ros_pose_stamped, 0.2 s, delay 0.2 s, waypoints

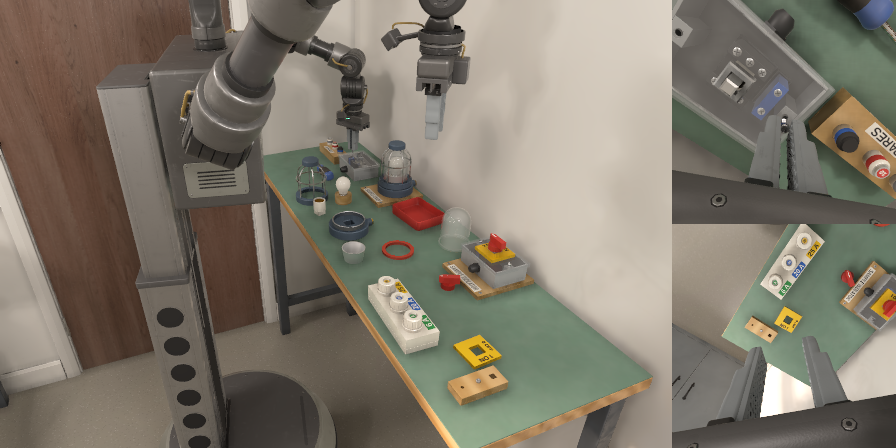R 421 -310 1299, 0 0 -100, 48 88 0, 32. L 436 571 927, 0 0 -100, -66 75 1, 8. Base. Camera 151 -1085 1585, 11 86 -50, 99 -14 -2
right_pose: {position: {x: 0.4207, y: -0.3099, z: 1.2990}, orientation: {x: 0.246, y: 0.969, z: -0.001, w: 0.002}}
right_gripper: {position: 0.0322}
left_pose: {position: {x: 0.4362, y: 0.5713, z: 0.9266}, orientation: {x: 0.355, y: -0.935, z: -0.003, w: 0.000}}
left_gripper: {position: 0.0077}
base: {forward: 0.0000, left: 0.0000, turn_left: 0.000}

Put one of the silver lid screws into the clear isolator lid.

right_pose: {position: {x: 0.4214, y: -0.3095, z: 1.2991}, orientation: {x: 0.245, y: 0.969, z: 0.000, w: 0.002}}
right_gripper: {position: 0.0332}
left_pose: {position: {x: 0.4362, y: 0.5715, z: 0.9123}, orientation: {x: 0.354, y: -0.935, z: 0.001, w: 0.000}}
left_gripper: {position: 0.0000}
base: {forward: 0.0000, left: 0.0000, turn_left: 0.001}
